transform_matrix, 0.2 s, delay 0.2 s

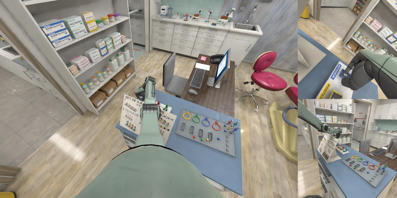R 771 94 68, -7 -15 -99, 43 89 -16, 11, tips 19 35 149, 21 77 149, 7 52 90, -13 48 80. Base. Camera 107 2 871, 64 2 -77, 3 -100 0
matrix: -0.900 0.430 -0.068 0.771 0.435 0.888 -0.146 0.094 -0.002 -0.161 -0.987 0.068; gripper: 0.011; thumb: 0.019 0.035 0.149; index: 0.021 0.077 0.149; middle: 0.007 0.052 0.090; ring: -0.013 0.048 0.080
base: 0.000 0.000 0.000

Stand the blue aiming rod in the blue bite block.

matrix: -0.901 0.429 -0.069 0.771 0.434 0.889 -0.147 0.095 -0.002 -0.162 -0.987 0.077; index: 0.020 0.078 0.150; ring: -0.013 0.049 0.079
